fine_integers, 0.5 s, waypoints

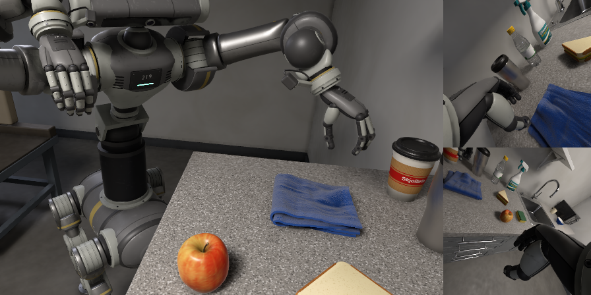R 487 -230 1113, 0 0 -100, 100 0 0, 40, tips 13 13 104, 18 66 105, 3 66 105, -10 66 102, -23 68 92. L 762 169 1040, 9 4 -100, -95 -29 -10, 34, tips 13 -16 104, 18 -63 105, 3 -63 105, -11 -63 102, -23 -65 91. Camera 1056 -369 1300, -70 56 -44, 61 79 4
48735,-23036,111297,22242,22177,12,4005,1272,1311,10422,1753,6594,10513,334,6557,10520,-1045,6610,10223,-2288,6763,9191,76201,16913,104013,-24529,18256,-736,3393,1288,-1616,10432,1752,-6252,10536,308,-6286,10479,-1062,-6306,10207,-2306,-6507,9149

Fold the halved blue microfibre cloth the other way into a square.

48717,-23050,111290,22239,22176,5,4038,1264,1322,10422,1774,6664,10528,337,6563,10516,-1004,6629,10235,-2281,6782,9189,75702,18494,99769,-18267,24919,-849,3392,1278,-1556,10440,1755,-6247,10538,306,-6269,10474,-1059,-6310,10203,-2309,-6510,9146
